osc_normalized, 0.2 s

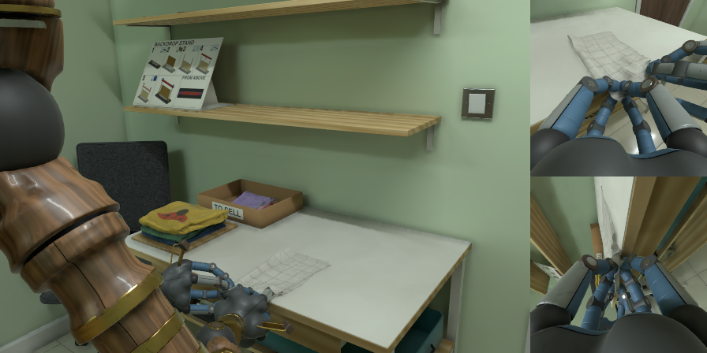R 663 -87 9, 90 36 -25, -43 60 -68, 2, tips 0 -11 177, 13 3 178, 2 11 177, -11 -2 177. L 662 11 9, 78 -54 -31, -22 -71 67, 3, tips 0 12 177, 11 3 175, -2 -10 176, -13 -1 177. Base. Camera -101 -721 617, 76 59 -28, 61 -79 -4

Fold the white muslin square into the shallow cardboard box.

[0.000, 0.000, 0.000, 0.000, 0.000, 0.000, 1.00, 0.000, 0.000, 0.000, 0.000, 0.000, 0.000, 0.000, 0.000, 0.000, 0.000, 0.000, 0.000, 0.000, 0.000, 0.000, 0.000, 0.000, 0.000, 1.00, 0.000, -0.010, -0.011, -0.011, 0.001, -0.009, -0.002, 0.012, -0.014, 0.015, -0.002, -0.011, 0.000, 0.000, 0.000]
